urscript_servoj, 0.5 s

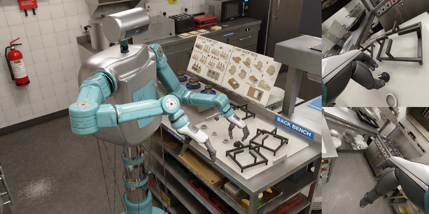R joints 106 63 -104 115 -115 65 -121, 491 -283 319, 0 0 -100, 100 0 0, 96, tips 15 -12 123, 21 106 124, 4 106 125. L joints 17 20 -16 92 10 -68 24, 508 267 60, 0 -1 -100, -99 -11 0, 44, tips 15 -18 125, 21 -77 125, 4 -76 125. Torso joints 492. Base. Camera 817 -1127 1006, -43 77 -47, 89 46 -5
servoj([1.8575, 1.0927, -1.8150, 1.9985, -2.0101, 1.1296, -2.1137]) # right
rq_move(0) # right
set_thumb([0.015, -0.012, 0.123]) # right
set_index([0.021, 0.106, 0.124]) # right
set_middle([0.004, 0.106, 0.125]) # right
servoj([0.2979, 0.3506, -0.2746, 1.6098, 0.1696, -1.1803, 0.4121]) # left
rq_move(139) # left
set_thumb([0.015, -0.018, 0.125]) # left
set_index([0.021, -0.077, 0.125]) # left
set_middle([0.004, -0.076, 0.125]) # left
set_torso([0.492])
set_base([0.000, 0.000, 0.0000])

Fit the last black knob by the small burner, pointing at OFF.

servoj([0.2790, 0.3335, -0.2850, 1.5356, 0.1400, -1.0864, 0.4161]) # left
rq_move(142) # left
set_thumb([0.015, -0.019, 0.125]) # left
set_index([0.021, -0.075, 0.125]) # left
set_middle([0.004, -0.074, 0.125]) # left
